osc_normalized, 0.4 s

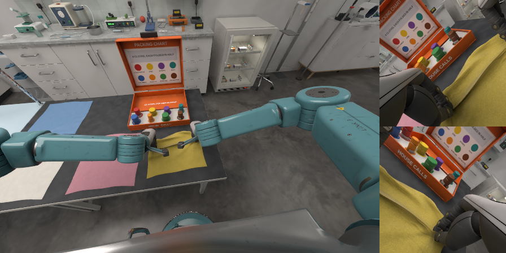R 462 -79 28, 0 0 -100, 100 0 0, 0, tips 13 41 123, 22 50 125, 3 53 124. L 450 108 28, 3 0 -100, -100 1 -3, 0, tips 15 -36 122, 21 -42 123, 5 -43 123. Base. Head -8 52. Camera 154 -11 524, 61 -9 -79, -14 -99 0

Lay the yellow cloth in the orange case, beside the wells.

[0.002, -0.001, 0.052, 0.000, 0.000, 0.000, 1.00, 0.000, 0.000, 0.000, 0.000, 0.000, 0.000, 0.000, 0.000, 0.000, -0.003, -0.001, 0.051, 0.000, 0.000, 0.000, 0.99, 0.000, 0.000, 0.000, 0.000, 0.000, 0.000, 0.000, 0.000, 0.000, 0.000, 0.000, 0.000, 0.000, 0.000]
